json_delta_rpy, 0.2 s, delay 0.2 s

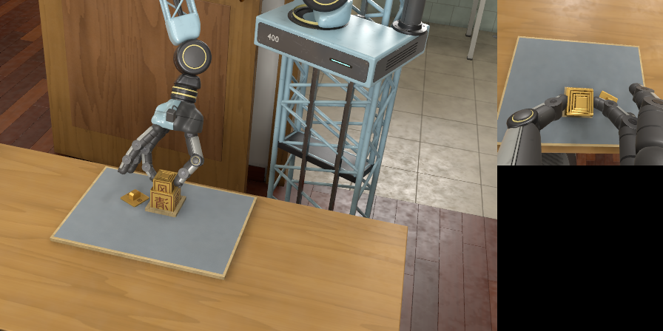R 586 -39 93, 50 19 -85, 41 -91 4, 38, tips 0 -31 175, 30 95 176, 0 30 177, -30 97 176. Camera 1535 868 1005, -68 -48 -55, -62 78 7

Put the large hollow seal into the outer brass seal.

{"arm": {"position": {"x": 0.0, "y": 0.1, "z": 0.8}, "grip": 0.26, "thumb": {"thumb_x": 0.0, "thumb_y": -16.1, "thumb_z": 4.0}, "middle": {"middle_x": 0.0, "middle_y": 24.2, "middle_z": 7.1}}}
